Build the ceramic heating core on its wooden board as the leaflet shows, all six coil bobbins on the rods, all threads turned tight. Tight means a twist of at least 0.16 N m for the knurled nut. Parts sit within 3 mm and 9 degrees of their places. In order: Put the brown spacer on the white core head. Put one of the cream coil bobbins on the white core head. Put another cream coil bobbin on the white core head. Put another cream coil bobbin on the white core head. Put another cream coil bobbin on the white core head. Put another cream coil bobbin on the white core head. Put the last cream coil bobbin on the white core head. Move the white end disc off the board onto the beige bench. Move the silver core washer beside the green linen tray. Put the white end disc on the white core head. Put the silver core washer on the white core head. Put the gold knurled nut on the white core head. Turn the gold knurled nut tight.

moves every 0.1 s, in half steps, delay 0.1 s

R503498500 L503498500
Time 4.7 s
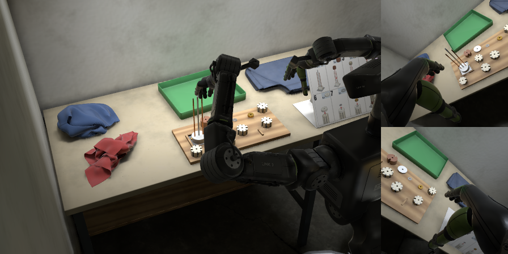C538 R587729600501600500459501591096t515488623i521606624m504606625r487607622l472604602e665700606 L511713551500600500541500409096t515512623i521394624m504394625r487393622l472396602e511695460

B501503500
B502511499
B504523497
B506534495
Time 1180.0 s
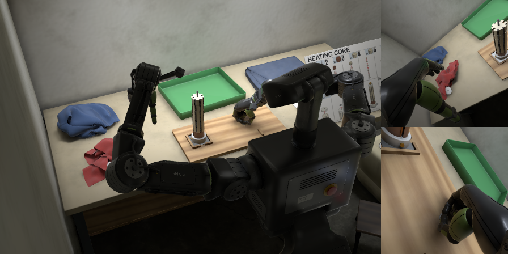C538 R542791624500600500417500555000t517537606i519551608m507544574r490540566l479539559e636729595 L456713544500600500537500407096t515512623i521394624m504394625r487393622l472396602e451694451

Ri501496498m500500497r500500497
Rt500502500i500499500m500500497r500500497l501501497
Rm500500497r500500497l500500498
R503496500
R503486500t499498500i499504500m499500500r500501500l500500501
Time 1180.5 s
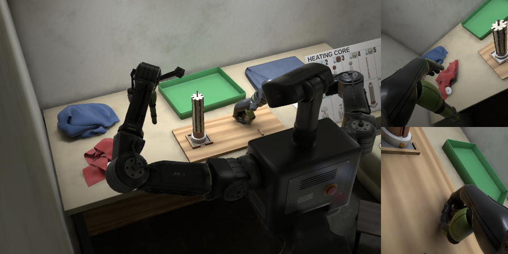C538 R542791624500600500417500555000t518538606i520550608m507544569r490540561l479540555e636729595 L456713544500600500537500407096t515512623i521394624m504394625r487393622l472396602e451694451

R503472500t499493499i498514500m499500502r500500503l500500502
R501464498t499489500i498516500m500501503r500500504
R502462497t500488501i498516500m500500502r500500504l500500502e497476500
R503462500t500491502m500500502r500500502l500500502
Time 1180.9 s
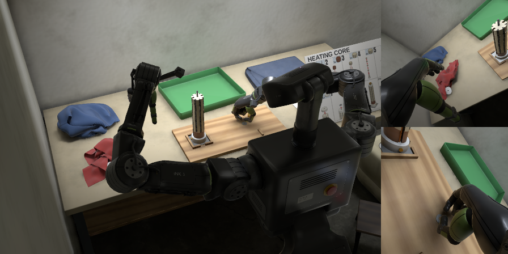C538 R542786624500600500417500555009t517530605i518563608m506545571r490540564l479539557e637725595 L456713544500600500537500407096t515512623i521394624m504394625r487393622l472396602e451693451

R503468500t500496501m500499503r500500502
R504482498m500499503l500500502
hold
R501498498
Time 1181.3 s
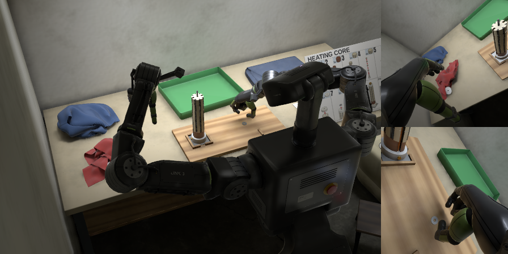C538 R542781624500600500417500555018t517524607i517570608m506543574r490540566l478539559e637723595 L456713544500600500537500407096t515512623i521394624m504394625r487393622l472396602e451693451

hold
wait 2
R507514498
R509530494
R509538494
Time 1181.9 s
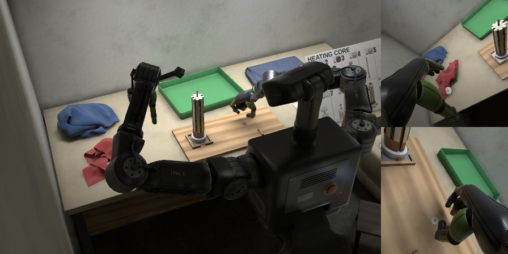C538 R543783623500600500417500555018t517524607i517570608m506543574r490540566l478539560e637725595 L456713543500600500537500407096t515512623i521394624m504394625r487393622l472396602e451693451

R509538494
R507530498
R504518498
R503508500
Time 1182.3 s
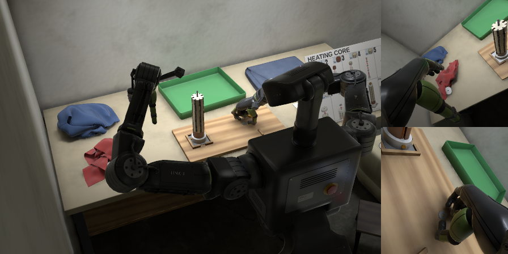C538 R544790623500600500417500555018t517524607i517570608m506543574r490540566l478539560e638728595 L456713544500600500537500407096t515512623i521394624m504394625r487393622l472396602e451693451

hold
hold
hold
Rt501505499i501495500
hold
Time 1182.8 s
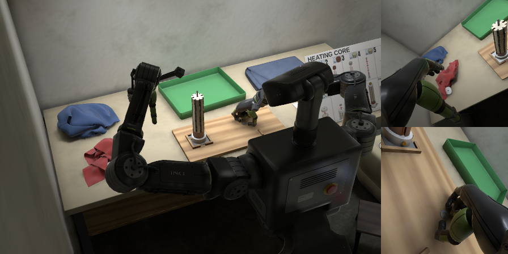C538 R544791623500600500417500555018t517524607i517570608m506543574r490540566l478539560e638729595 L456713544500600500537500407096t515512623i521394624m504394625r487393622l472396602e451693451

Rt500505500
Rt500502500i500495500
Ri500495500
Rt499497500i500495500
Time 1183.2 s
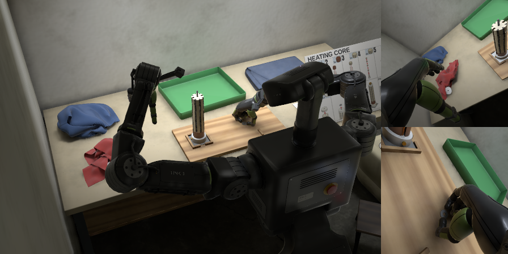C538 R544791623500600500417500555009t517529606i518563608m506543574r490540566l478539560e638729595 L456713544500600500537500407096t515512623i521394624m504394625r487393622l472396602e451693451

Rt500496500i501495500
Ri501495500
Ri501495500
Ri500495500
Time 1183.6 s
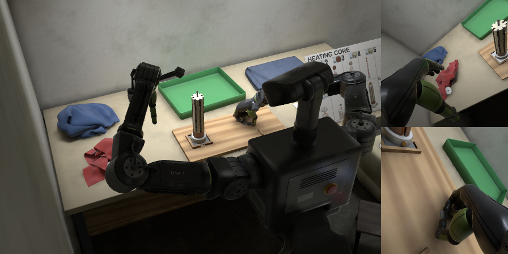C538 R544791623500600500417500555010t517526606i519557608m506543574r490540566l478539560e638729595 L456713544500600500537500407096t515512623i521394624m504394625r487393622l472396602e451693451

Ri500495500
Ri500499500
Rt500504499i500498498m500500499r500500498l501500499
Rt500505499i501497498m500500497r500500497l501500497
Rt500505499
